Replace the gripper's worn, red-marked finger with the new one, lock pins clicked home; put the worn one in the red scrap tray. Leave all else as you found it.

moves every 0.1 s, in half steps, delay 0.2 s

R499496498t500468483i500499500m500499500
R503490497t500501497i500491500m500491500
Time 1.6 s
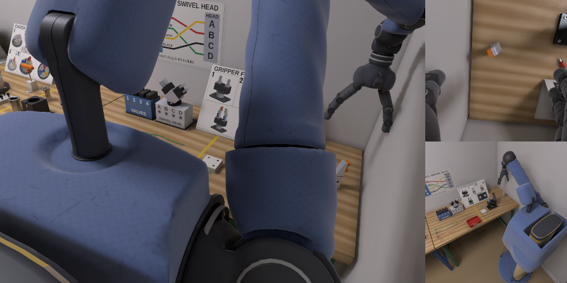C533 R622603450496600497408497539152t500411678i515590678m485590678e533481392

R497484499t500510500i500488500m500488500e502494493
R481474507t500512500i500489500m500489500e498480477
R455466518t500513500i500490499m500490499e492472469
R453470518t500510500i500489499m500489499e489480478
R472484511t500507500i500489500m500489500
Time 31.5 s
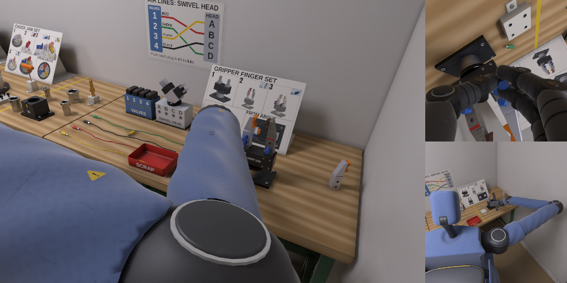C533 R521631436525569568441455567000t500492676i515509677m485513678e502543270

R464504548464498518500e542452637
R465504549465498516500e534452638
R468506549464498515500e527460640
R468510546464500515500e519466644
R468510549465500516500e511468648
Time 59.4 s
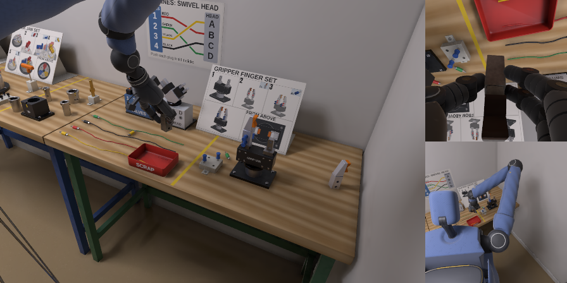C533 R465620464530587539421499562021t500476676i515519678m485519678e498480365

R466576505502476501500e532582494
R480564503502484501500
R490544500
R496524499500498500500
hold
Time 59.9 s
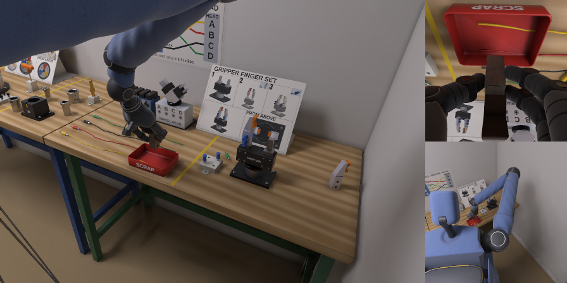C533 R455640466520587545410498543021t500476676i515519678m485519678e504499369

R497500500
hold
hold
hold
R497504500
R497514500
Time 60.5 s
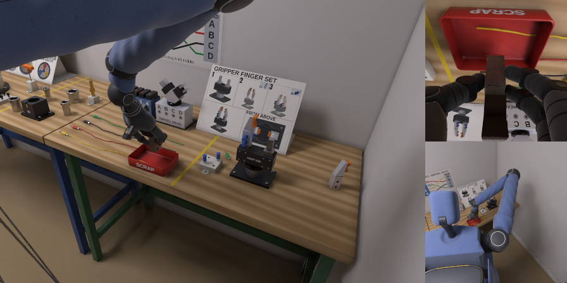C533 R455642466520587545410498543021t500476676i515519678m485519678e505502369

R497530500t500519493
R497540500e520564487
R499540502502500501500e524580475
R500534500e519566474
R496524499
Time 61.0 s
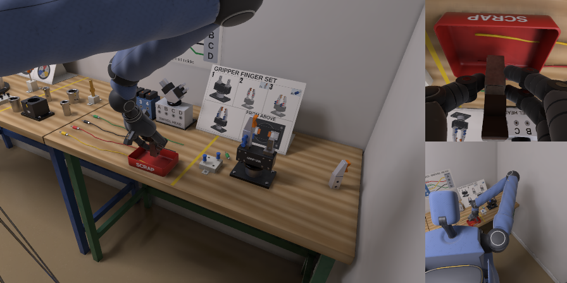C533 R455648466520587545410498543021t500476676i515519678m485519678e507510370

R494514501
R496508502
R497504500
hold
hold
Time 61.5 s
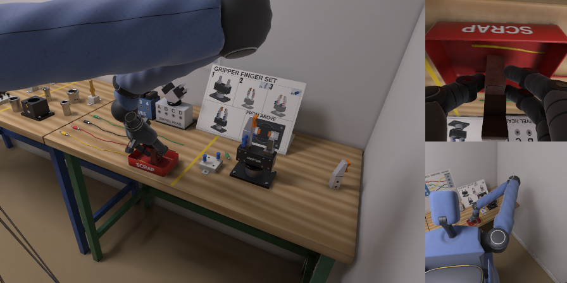C533 R455655466520587546410498543021t500476676i515519678m485519678e509520368

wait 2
Rt500510497i500492497m500492497
Rt500501500i500499500m500499500
Rt500499500i500501500m500501500
Rt500497500i500503500m500503500
Rt500497500i500504500m500504500
Rt500493500i500510500m500510500
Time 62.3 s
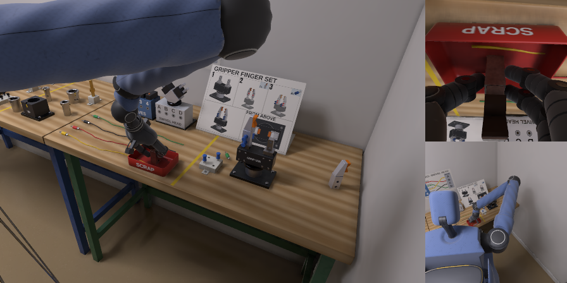C533 R455655466520587546410498543024t500474677i515521678m485521678e510520368

hold
Rt500497500i500506500m500506500
hold
hold
R496494499
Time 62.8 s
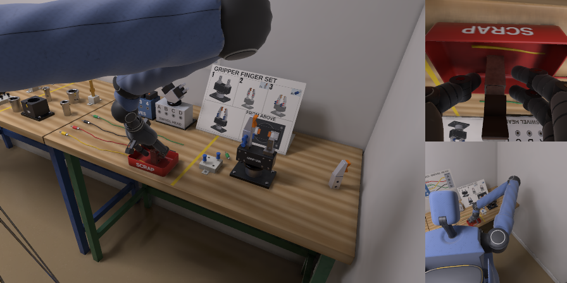C533 R455655466519587546410498543040t500468677i515530678m485530678e510520368

R494486495
R492472487
R488458479
R485448474e497458480
R484442471e495448476
R483440470e495448474
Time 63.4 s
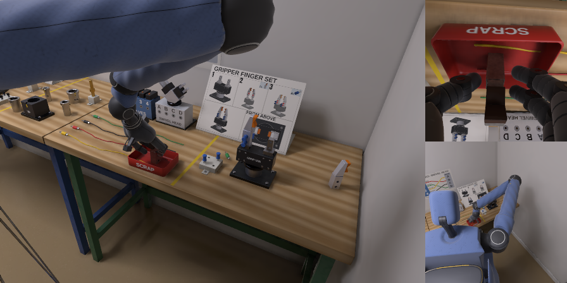C533 R454650463519587546410498543040t500468677i515530678m485530678e510516365

R484440468
R495436464498504499500
R509432454498508499500
R526434449498514499500e496442429
R545440447498518499500e495448416
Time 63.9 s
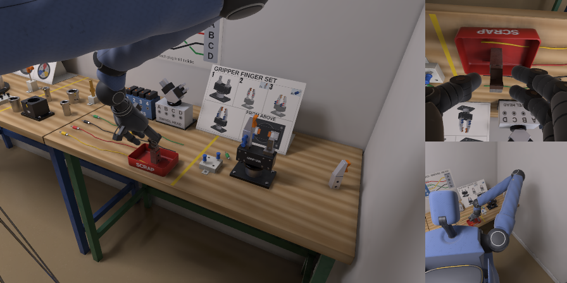C533 R451635454520587546410498544040t500468677i515531678m485530678e508502359

R566446449498518499500e496462399
R581454456498518499500e499476389
R589462462498518499500e498488396
R593468470498520499500e500496404
R595472474498520499500e497500415
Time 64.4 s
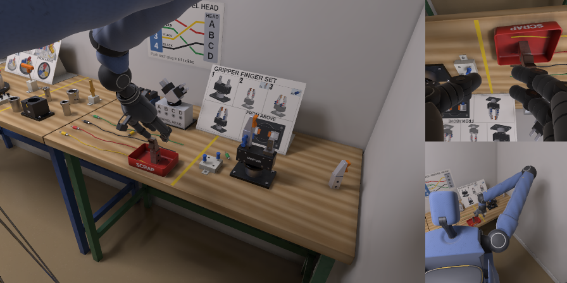C533 R466619440527586543417498556040t500468677i515531678m485530678e506489336

R596476480498518499500e499512422
R598476484498518499500e507540425
R601482486498520499500e509544434
R602488487500520497500e504528455
R600488493500518497500e500514470
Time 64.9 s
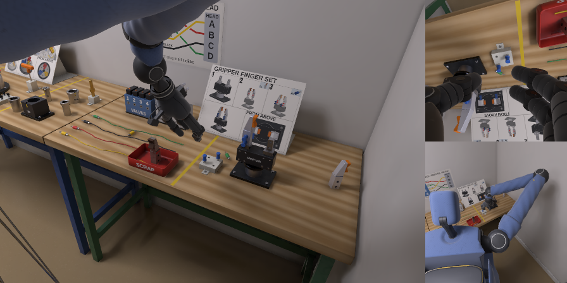C533 R493612433533587537428498569040t500468677i515531678m485530678e506492314

R600490498500518497500e500512483
R601494499500520497500e503512490
R602496502500520497500e505514496
R603498503500518497500e505512506
R604500506500518497500e506512515
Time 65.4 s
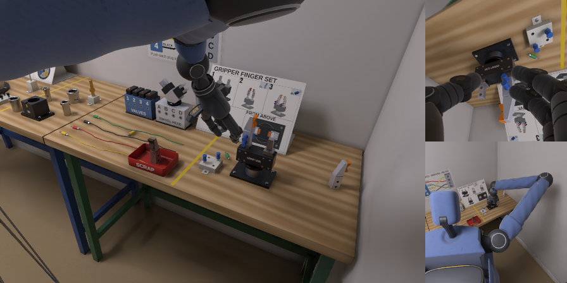C533 R522611431539587530441499581040t500468677i515531678m485530678e507496307

R601504509501518498500e508514526
R600508513501518498500
R602510514500518497500
R600514513500518497500e512520547
R598518516500520497500e512520554
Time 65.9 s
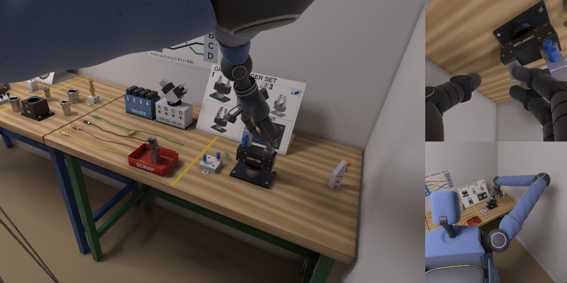C533 R550612432544587523456499590040t500468677i515531678m485530678e508498312

R598522519500520497500e513528560
R596528520500518497500e512532564
R594534521500518497500e514552561
R590540520500518497500e517574560
R586550519500518497500e514574568
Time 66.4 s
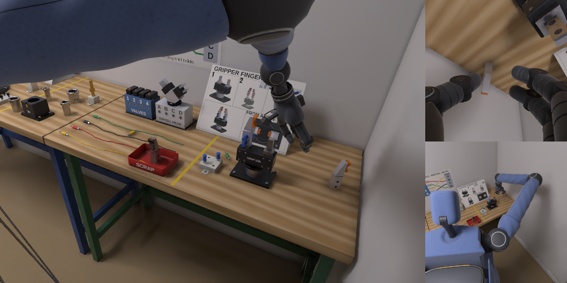C533 R578618436547587514472500596040t500468677i515531678m485530678e511503327

R582558521501518496500e508564576
R572560521501516496500e504560578
R560560517501514496500e500558573
R544548511500510497500e498554559
R525532506e499544537
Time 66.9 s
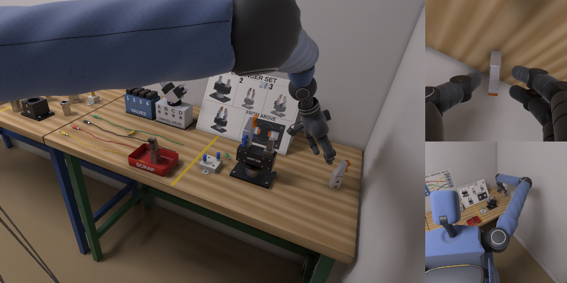C533 R602633441549587506488500599040t500468677i515531678m485530678e514519345

R509516504e498526516
Re498516509
hold
R496496502501500498500
hold
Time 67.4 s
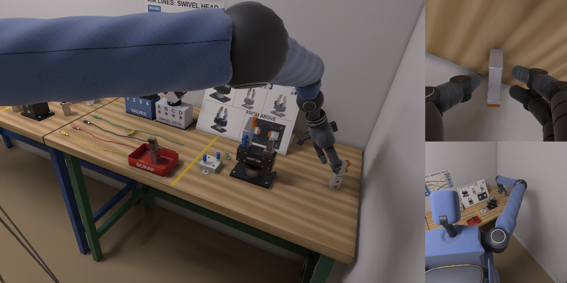C533 R610642442549587503492500600040t500468677i515531678m485530678e513526353

R499500502
R502506501
R509518502
R516530502
R520538503
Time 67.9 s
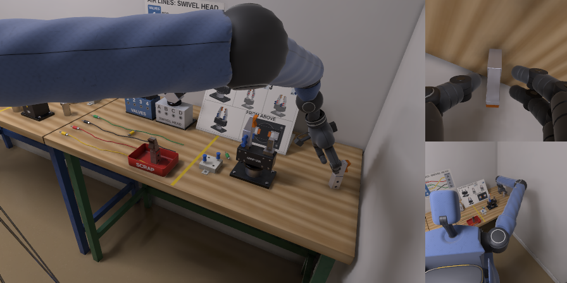C533 R610642443550587504493500600040t500468677i515531678m485530678e514527353

R522536501
R517530500501500498500
R513524500e498532526
R508516499e498526526
R503510502e498524523
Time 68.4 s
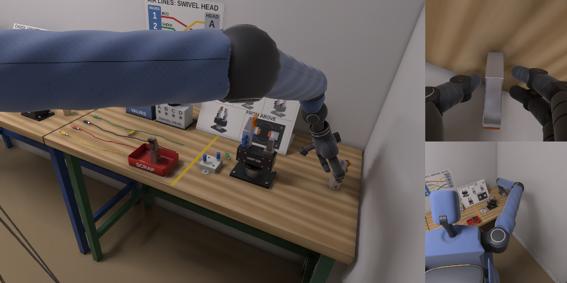C533 R616652443550587504493500600040t500468677i515531678m485530678e513535358

R502504501e497518520
R498500499e499516514
hold
hold
hold
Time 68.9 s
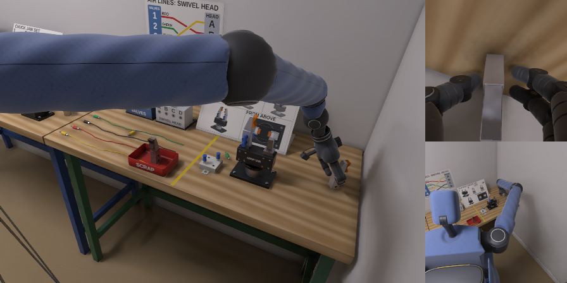C533 R618656443550586504493500600040t500468677i515531678m485530678e513537360

hold
Rt500505500i500495500m500495500
Ri500494500
Rt500505500m500495500
Rt500505500i500494500m500495500
Rt500505500i500494500m500495500
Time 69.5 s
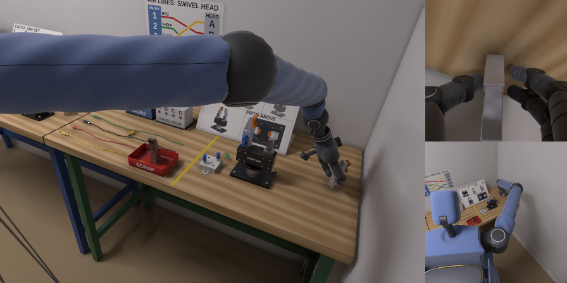C533 R618656443550586504493500600032t500472677i515526678m485527678e513537360

Rt500500499i500494500m500495500
Rt500498500i500498500m500495500
Rt500501500m500499500
Rt500510498i500494498m500496499
Rt500518494i500489496m500491496
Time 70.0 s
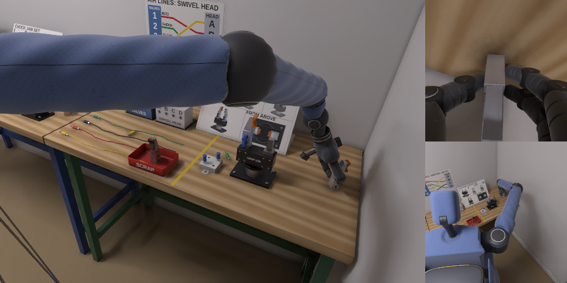C533 R618656443550586504493500600025t500473677i515521679m485521679e513537360

R497494500t500522491i500484494m500486494
R497492500t500520492
R497486500i500483494m500485495
R496476499
R496468499
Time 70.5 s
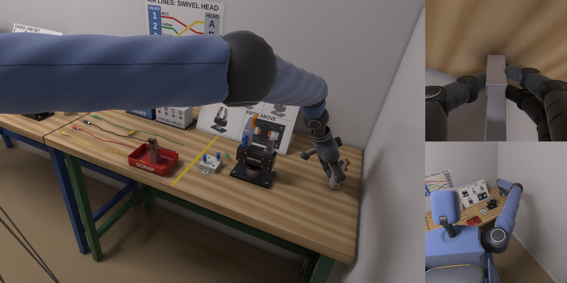C533 R618655443550586504492500600021t500477676i515521678m485521678e513537360

R496464499
R497464500
R497472500
R496482502
R496490502
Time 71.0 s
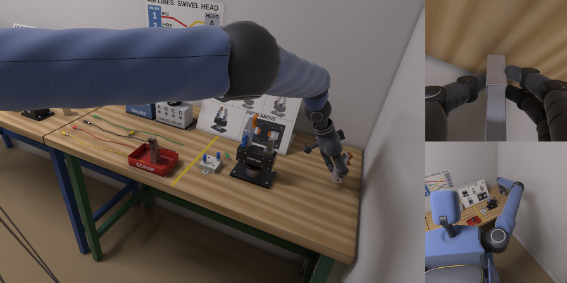C533 R618648443550586504493499600021t500477676i515520678m485521678e513533358

hold
hold
R496480499499498502500
R494464501498494503500
R490456500494484505500
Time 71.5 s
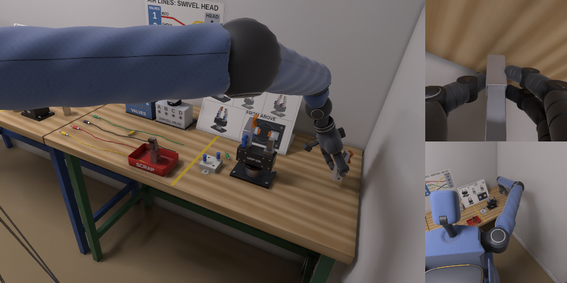C533 R618647443550587504492500600021t500477676i515520678m485521678e513532358

R484458501488474509500
R483458502487468510500e499494512
R480462503486466512500
R477468500489466512500
R476466502489466512500
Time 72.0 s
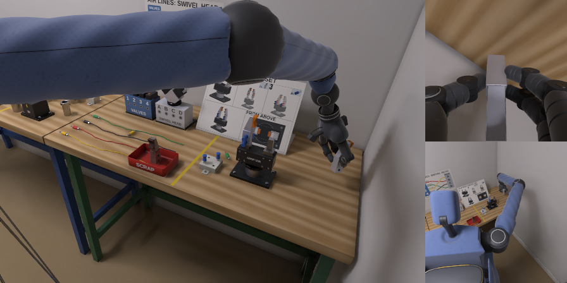C533 R615637444543590506472507596021t500477676i515520678m485521678e513526356

R474468501489466512500
R472466504490466513500
R472468504492466511500
R470470503493466510500
R470472503493464510500
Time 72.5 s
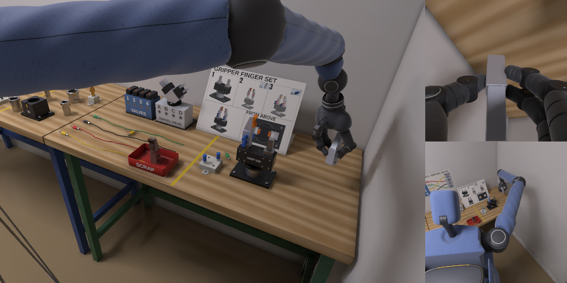C533 R609629444530595509442511581021t500477676i515520678m485521678e512520356

R470470503494464511500e498504519
R470472503494464511500
R470474503494464511500
R470472503496464509500t500518493m500484494
R468472503497464510500
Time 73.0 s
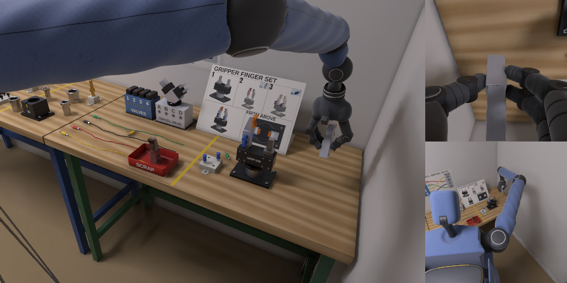C533 R601623445518598512417509556021t500477676i515520678m485521678e511515356

R467474500499464512500
R468476503500464510500
R468476503500464510500
R468474503500464510500e495504524
R468476503501464508500e498510523
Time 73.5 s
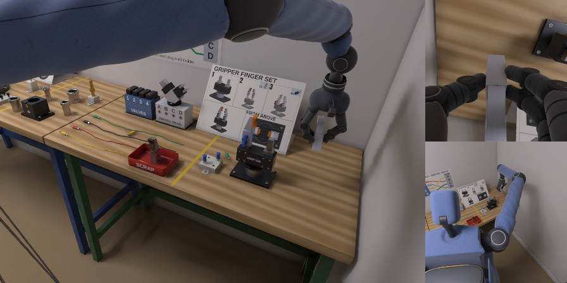C533 R593617446505599514403501524021t500477676i515520678m485521678e510510357

R466478502501464508500e495502526
R466478502503464510500
R465478503506464509500
R465478503506464509500
R466476502506464509500
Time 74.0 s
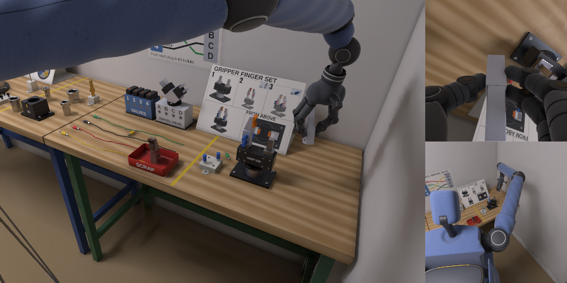C533 R585612447492599515401493491021t500477676i515520678m485521678e509507359

R465478503507464508500
R465482503508464509500
R466482502508464509500
R465482503511464508500
R463482502511466508500
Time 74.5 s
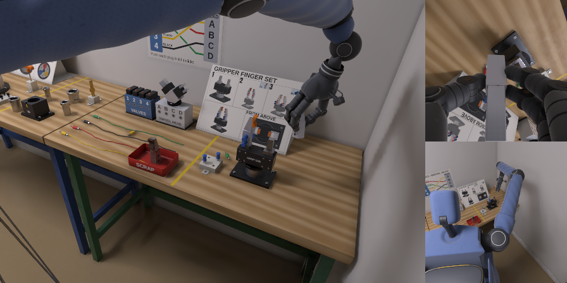C533 R576607448479596517410488457021t500477676i515520678m485521678e508502361

R462484501511466508500
R462486504511466508500e494506528
R464488505514466508500e497512528
R463492502514466508500
R464496501514466508500
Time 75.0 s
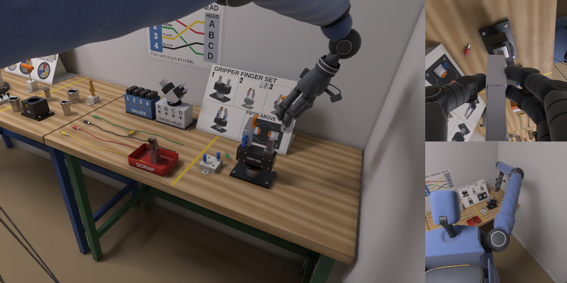C533 R567604449467592518430489429021t500477676i515520678m485521678e506499362

R466504502517468508500
R468514503517470508500
R477522500511478506500
R489524502505488504500
R494516501
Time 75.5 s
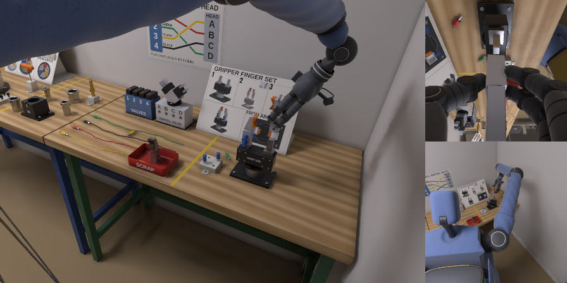C533 R559606450455587519455496411021t500477676i515520678m485521678e506499363

hold
hold
R494496498501500498500
hold
hold
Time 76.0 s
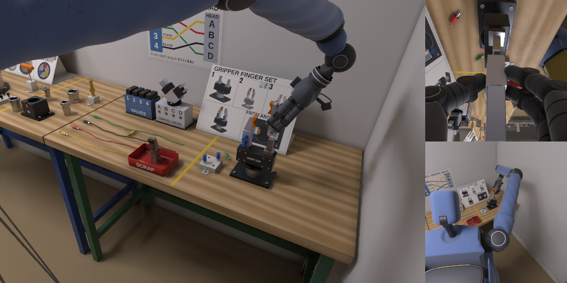C533 R558609450453587519458497409021t500477676i515520678m485521678e506501365

R497498500
R497502500
R496508499
R495512496498498499500
R495512496
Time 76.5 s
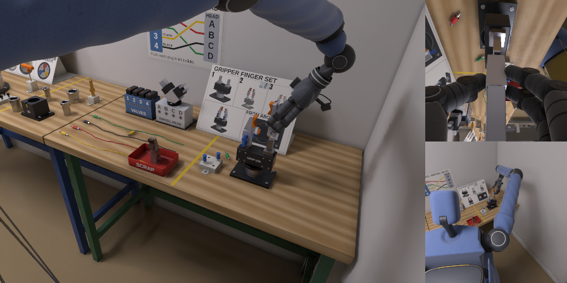C533 R558610450454587519458497409021t500477676i515520678m485521678e506501364

R496512499
R494514501
R494516501
R497520500e503534522
R497524500e505544524
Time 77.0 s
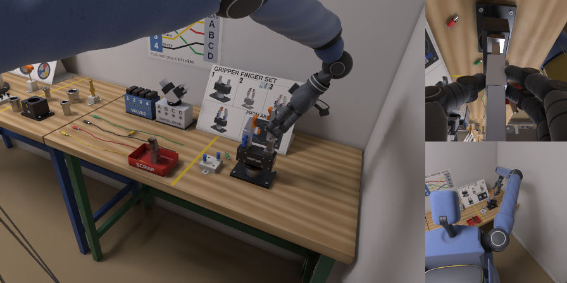C533 R558614449454587518459497409021t500477676i515520678m485521678e507503365

R496528499e503540522
R496526499e502536521
R494522501e501528518
R494516501e500522517
R496508499
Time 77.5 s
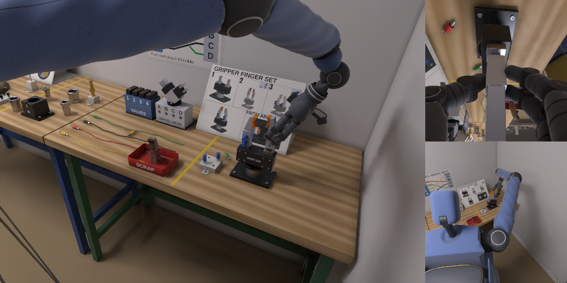C533 R558622449454587518459497409021t500477676i515520678m485521678e508510366

R496504499
R496500499
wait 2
R497498500t500509497i500491497m500492497
Rt500499500i500499500m500499500
R497498500t500498500i500501500m500501500
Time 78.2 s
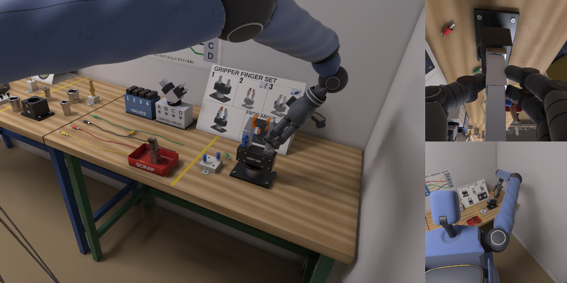C533 R558624449454587518459497409021t500477676i515520678m485521678e509512365

R497496500t500497500i500503500m500503500
R501490498t500497500i500504500m500504500
R507480498t500493500i500509499m500508499
R515462494t500495500
R520448490t500496500i500505499m500505500
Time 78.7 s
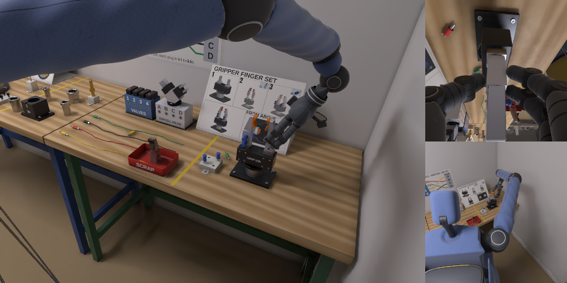C533 R559623449454587518459497409029t500473676i515524679m485525678e509512366

R524440488i500502500
R522440487500502500500t500504500i500496500m500496500
R515438484497508500500t500509500i500490500m500490500
R501442476494516501500t500502500i500498500m500498500
R486446469493526500500t500508497i500494498m500493498
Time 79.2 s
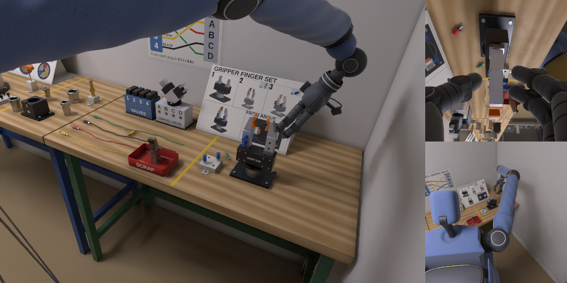C533 R566609446454587519457497410036t500470676i515529678m485529678e506505370

R473450462490532500500t500501500i500499500m500499500
R462452461489534502500t500508499i500494499m500494499
R455454466489534502500t500512497i500490498m500490498
R450458470487536500500t500499501i500501501m500500501
R448460473488536499500t500504499i500496499m500496499
